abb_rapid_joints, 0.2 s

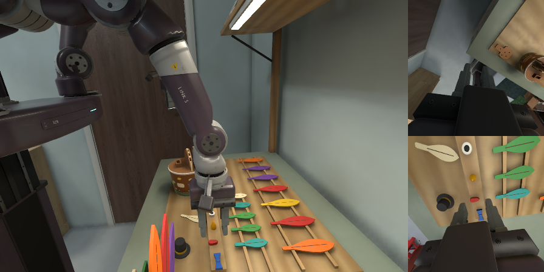R joints -2 62 22 75 0 21 -88, 491 -171 70, -1 0 -100, 100 0 -1, 39. L joints 39 17 26 103 0 33 -16, 345 414 291, 1 0 -100, 39 -92 0, 24. Torso joints 876. Base. Camera 472 -540 413, 3 96 -30, 100 -5 -6
T_ROB_R: MoveAbsJ [-2.2,62.3,21.8,74.9,0.4,21.5,-88.3], vmax, fine, tool0;
T_ROB_R: g_MoveTo 39.4;
T_ROB_L: MoveAbsJ [38.5,17.1,26.4,103.1,0.5,32.7,-15.9], vmax, fine, tool0;
T_ROB_L: g_MoveTo 23.9;
Set_torso [875.9];
Set_base [0.0,0.0,0.0];

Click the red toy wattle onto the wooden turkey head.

T_ROB_R: MoveAbsJ [-2.2,63.9,22.1,74.0,0.4,20.6,-88.4], vmax, fine, tool0;
T_ROB_L: MoveAbsJ [38.5,17.0,26.5,103.3,0.5,32.6,-15.8], vmax, fine, tool0;
Set_base [-0.1,0.0,0.0];
